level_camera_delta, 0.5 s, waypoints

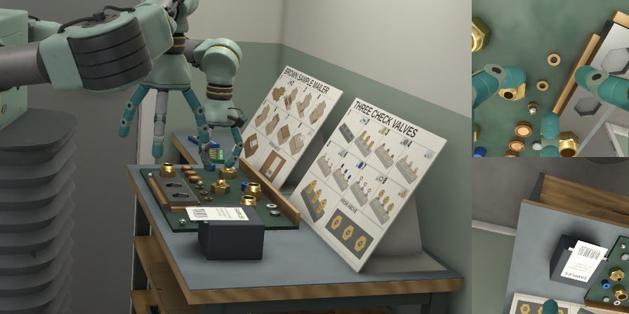R -104 316 1316, 0 100 0, 0 0 100, 142, tips 0 -82 147, 71 41 147, -71 41 147. L -16 467 1755, -1 100 0, -39 0 -92, 50, tips 0 33 147, 28 -17 147, -29 -17 147. Base. Camera 572, 2 25 97, 100 -7 0

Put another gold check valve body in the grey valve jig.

R500500499500500500500 L582523426499514499499t500500500i500500500m500500500 B500500500
